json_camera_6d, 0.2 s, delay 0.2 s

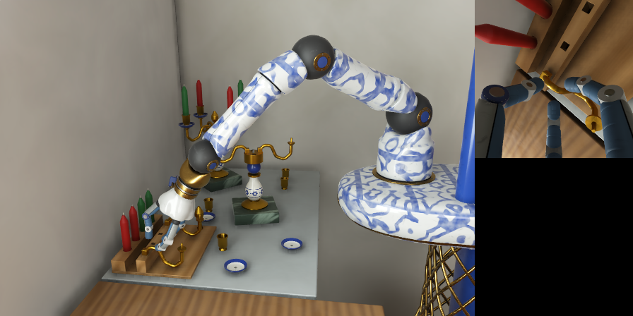R -193 199 1071, -48 80 35, 86 51 -1, 31, tips 0 -23 147, 21 12 147, -20 11 147. Base. Camera 1395, -3 -95 -30
{"arm": {"position": [-0.193, 0.199, 1.071], "rotation": [0.190, -0.299, 0.935, 0.858, 0.513, -0.011], "gripper": 0.031, "thumb": [0.000, -0.023, 0.147], "index": [0.021, 0.012, 0.147], "middle": [-0.020, 0.011, 0.147]}, "base": [0.000, 0.000, 0.000]}

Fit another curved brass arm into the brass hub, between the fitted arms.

{"arm": {"position": [-0.211, 0.222, 1.083], "rotation": [0.190, -0.296, 0.936, 0.857, 0.515, -0.011], "gripper": 0.030, "thumb": [0.000, -0.023, 0.147], "index": [0.021, 0.012, 0.147], "middle": [-0.020, 0.011, 0.147]}, "base": [0.000, 0.000, 0.000]}
